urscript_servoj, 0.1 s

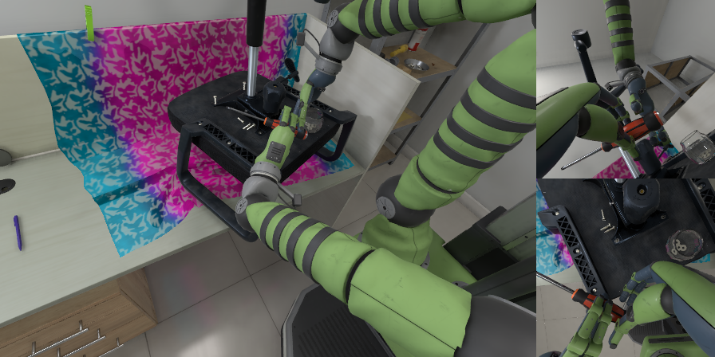R joints 97 -28 5 127 22 69 27, 181 -511 386, 58 55 -60, -28 -56 -78, 54, tips 15 6 146, 23 75 144, 6 75 144. L joints -48 74 19 71 -87 -69 34, 216 -534 385, -55 -78 -31, 33 14 -93, 28, tips 16 -17 148, 22 -61 144, 6 -60 144. Torso joints 471. Camera 537 -124 785, -39 -52 -76, -87 49 11
servoj([1.6882, -0.4900, 0.0945, 2.2176, 0.3757, 1.2006, 0.4696]) # right
rq_move(139) # right
set_thumb([0.015, 0.006, 0.146]) # right
set_index([0.023, 0.075, 0.144]) # right
set_middle([0.006, 0.075, 0.144]) # right
servoj([-0.8417, 1.2994, 0.3393, 1.2471, -1.5154, -1.2111, 0.5918]) # left
rq_move(195) # left
set_thumb([0.016, -0.017, 0.148]) # left
set_index([0.022, -0.061, 0.144]) # left
set_middle([0.006, -0.060, 0.144]) # left
set_torso([0.471])

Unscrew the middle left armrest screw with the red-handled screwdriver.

servoj([1.6885, -0.4901, 0.0923, 2.2150, 0.3751, 1.2036, 0.4684]) # right
rq_move(143) # right
set_thumb([0.015, 0.007, 0.145]) # right
set_middle([0.006, 0.075, 0.143]) # right
servoj([-0.8412, 1.3001, 0.3397, 1.2471, -1.5149, -1.2121, 0.5909]) # left
rq_move(227) # left
set_thumb([0.019, -0.047, 0.146]) # left
set_index([0.020, -0.039, 0.134]) # left
set_middle([0.005, -0.048, 0.138]) # left
